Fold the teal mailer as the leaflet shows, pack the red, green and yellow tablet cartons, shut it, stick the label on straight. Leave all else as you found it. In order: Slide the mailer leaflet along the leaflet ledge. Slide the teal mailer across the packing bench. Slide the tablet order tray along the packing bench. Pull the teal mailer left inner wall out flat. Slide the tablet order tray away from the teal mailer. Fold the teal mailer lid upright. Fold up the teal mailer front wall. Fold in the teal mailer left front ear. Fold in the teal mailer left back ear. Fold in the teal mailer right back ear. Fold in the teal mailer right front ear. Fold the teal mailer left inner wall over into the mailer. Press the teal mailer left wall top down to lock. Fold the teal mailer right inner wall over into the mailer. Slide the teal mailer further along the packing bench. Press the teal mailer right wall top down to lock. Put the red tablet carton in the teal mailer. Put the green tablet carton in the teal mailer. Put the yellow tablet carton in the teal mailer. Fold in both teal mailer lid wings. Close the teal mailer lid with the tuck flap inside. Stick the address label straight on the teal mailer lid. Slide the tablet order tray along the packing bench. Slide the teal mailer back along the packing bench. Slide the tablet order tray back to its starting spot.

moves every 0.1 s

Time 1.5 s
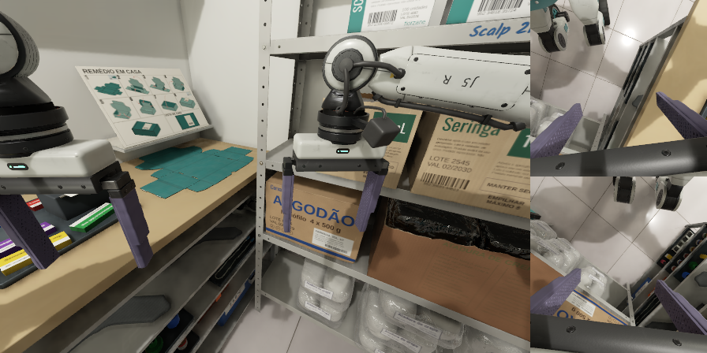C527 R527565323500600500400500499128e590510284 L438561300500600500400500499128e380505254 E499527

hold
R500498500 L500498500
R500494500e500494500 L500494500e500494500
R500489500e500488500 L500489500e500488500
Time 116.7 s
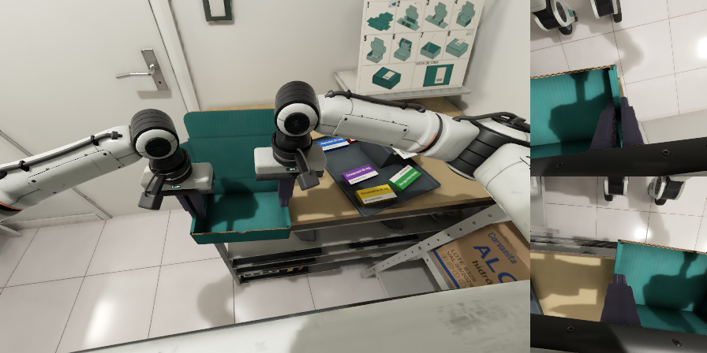C552 R511609314500600501400500493000e584554305 L456618310500600499400500493008e391557273 E492552

hold
R511497499499494501500
R524482500499487501500 L500504500
R538475503500479501500 L499503504
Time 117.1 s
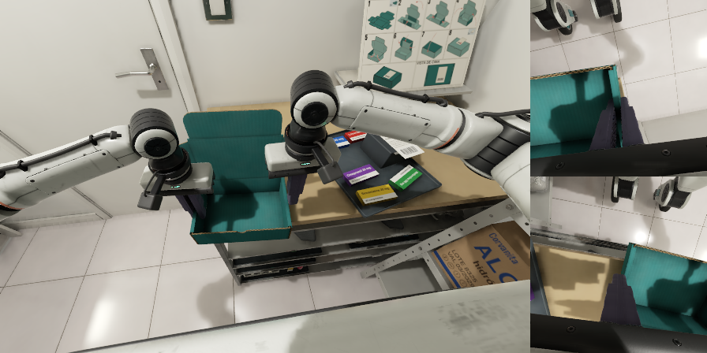C552 R518604313500600500402500480000e589551303 L456618310500600499400500493008e391557273 E492552

R548477503500473500500e545482481 L497501510500499500500
R555485503500469500500e549483473 L498501519500498500500
R559489503500466500522 L500501527500497500500
R560494502500465499500 L501501532500497500500
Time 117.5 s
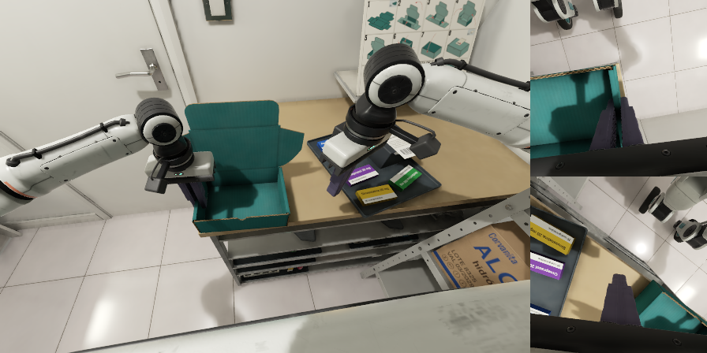C552 R542597315499600501422500437000e610545292 L456618319500600499400500490008e394557275 E492552

R561498501501466498500 L500501534500497500500
R561501499501466498500 L500501533
R561502498501465499500 L500501530500498500500
R561504498502465499500 L500501522501498500500e511494509
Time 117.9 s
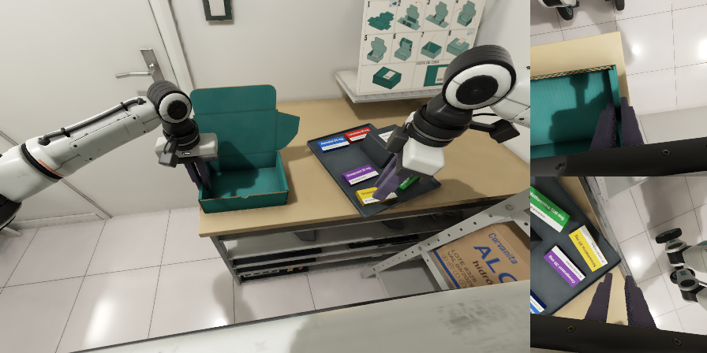C552 R569598314499600502464502407022e627540271 L456618333500600499401500487008e401555281 E492552

R561504498502465499500 L500501514
R561504497502465498500 L500501506500499500500
R557504497502468499500
R535502499501480499500
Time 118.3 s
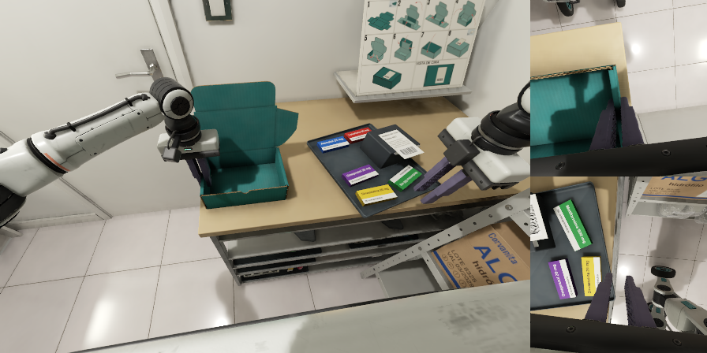C552 R594600313498600505510505401022e636533248 L456618335500600499401500486008e403554282 E492552

R511501500
hold
hold
hold
R500500500
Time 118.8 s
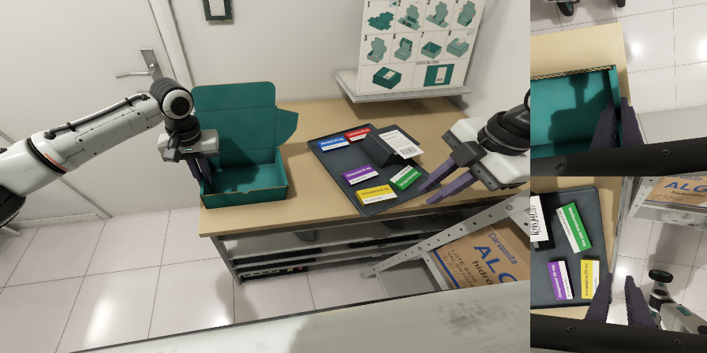C552 R595600313499600505513505401022e636532247 L456618335500600499401500486008e403554282 E492552

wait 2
R500501500
hold
R500500499500499500500
R500500500
B505500500
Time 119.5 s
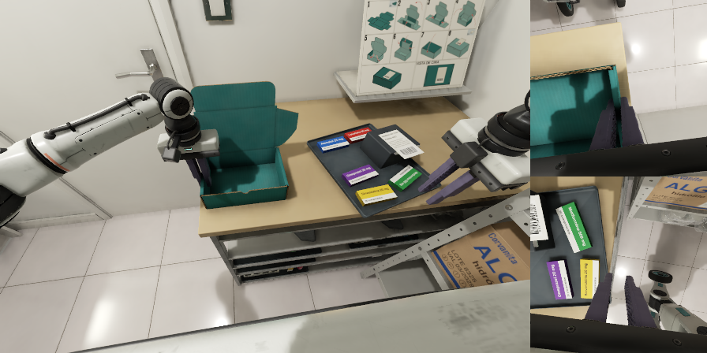C552 R595600313499600505514505401022e636532246 L456618335500600499401500486008e403554282 E492552

B517500500
B532500501
L500501503500500500500 B543500501
B543500500
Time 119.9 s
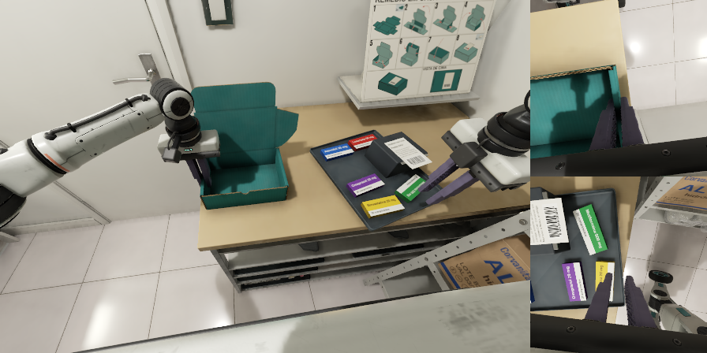C552 R595600313499600505514505401022e636532246 L456618335500600499401500486008e403554282 E492552

B533500500
B516500500
hold
hold
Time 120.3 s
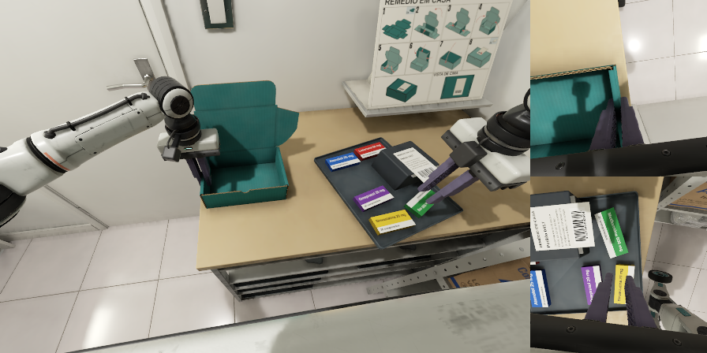C552 R595600313499600505514505401022e636532246 L456618335500600499401500486008e403554282 E492552

hold
hold
hold
hold
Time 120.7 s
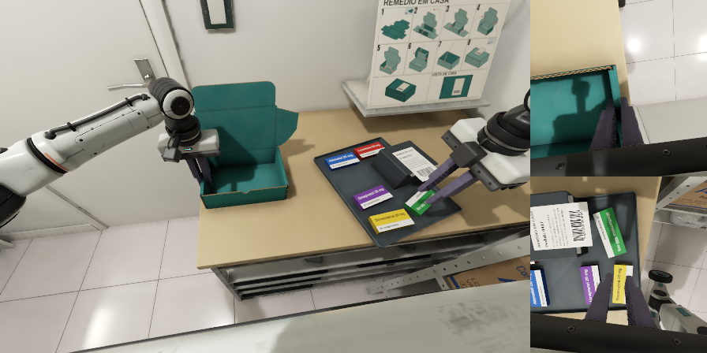C552 R595600313499600505514505401022e636532246 L456618335500600499401500486008e403554282 E492552

R499499525499516500540 L500500500500500500527
R497498551499532501540
R496499562499538501540
R496499561499539500540 L500497500
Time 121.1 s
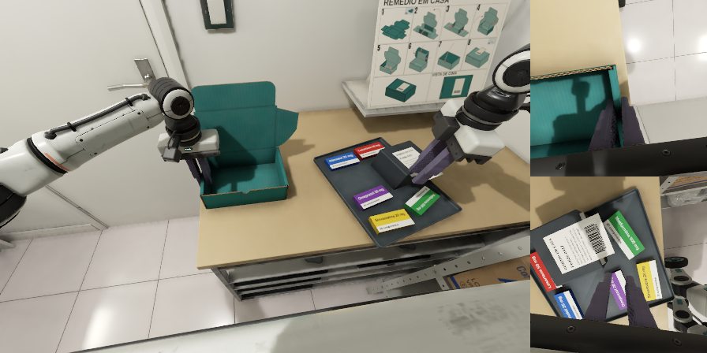C552 R594599330499600503476503403034e631539263 L456618335500600499401500486021e403554282 E492552

R496498560499539500540 L499482499
R496497561499539500540e466507551 L498466500500502500500
R497498560499538500536e462501548 L495462501500506500500
R497500558500536500500 L491467501500511499500
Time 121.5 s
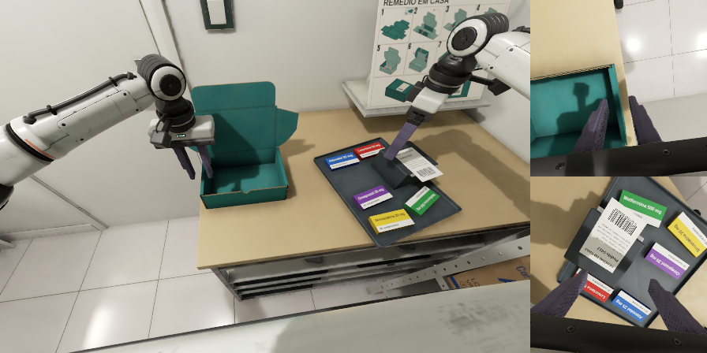C552 R592598356499600500427500432110e616542286 L455607335500600500400500490035e402549283 E492552

R497508550500531499500 L484472501501517498500
R497519540500526499500 L479476502501523498500
R499534526501516499500 L475479502501527498500
R501546513501507499500 L474481503502529497500
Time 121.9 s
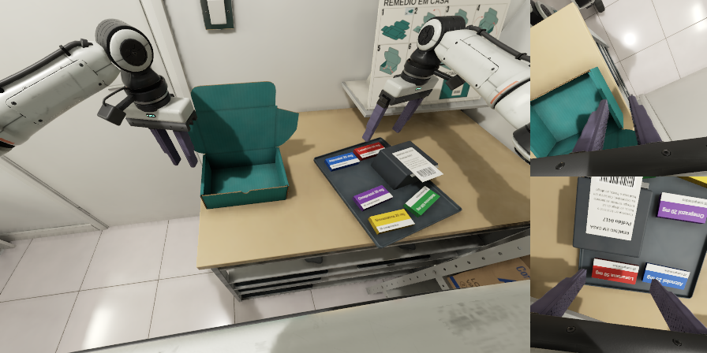C552 R591606373499600499407499464110e599544300 L446596336504600501403503523035e396544280 E492552

R501535505501503499500 L478482506504529496500
L481483509505529494500
R501501500 L486485512507528492500
R501500500501500500500 L492486516509527490500
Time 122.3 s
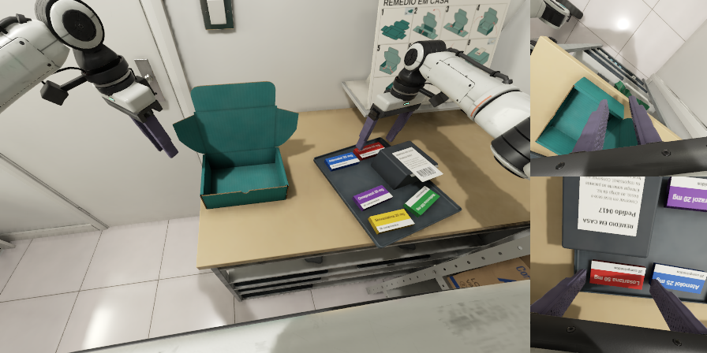C552 R591615375500600499406500466110e597547300 L438588340514599505422508562035e389542275 E492552

L496487518509526488500
L497488519510526487500
L498488519511525487500e498498499
L498487518511525487500e502497503
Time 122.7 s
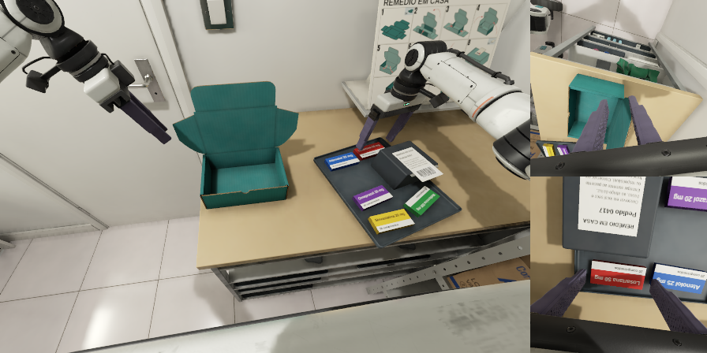C552 R591615375500600500406500467110e598548300 L436583348536593509454509588035e388542274 E492552

L498485518511526487500e510499510
L498487517510525488500
L499492510507516492500
L500497504
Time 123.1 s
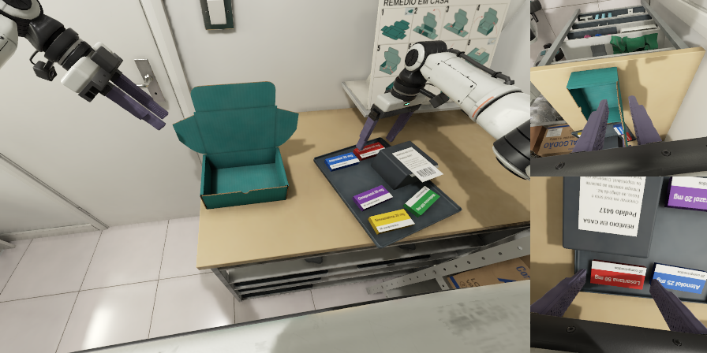C552 R591615375500600500406500466110e598548300 L436577354554584506486502599035e393541278 E492552

hold
hold
R500508500
R500516501
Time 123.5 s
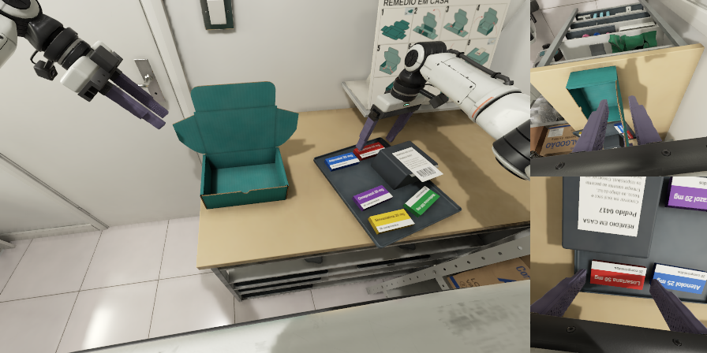C552 R591617375500600500406500466110e598548300 L436577354554584507487501599035e393541278 E492552

R500520501
R500518500
R500514500
R500510500
